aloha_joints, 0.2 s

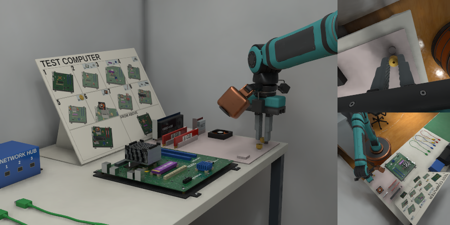R joints 10 13 92 0 75 -122, 774 -123 26, 0 0 -100, -92 -38 0, 17. Camera -272 720 388, 87 -45 -22, -46 -89 -1
[0.171, 0.231, 1.607, 0.001, 1.304, -2.133, 0.15]

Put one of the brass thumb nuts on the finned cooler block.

[0.137, 0.212, 1.583, 0.001, 1.347, -2.186, 0.00]
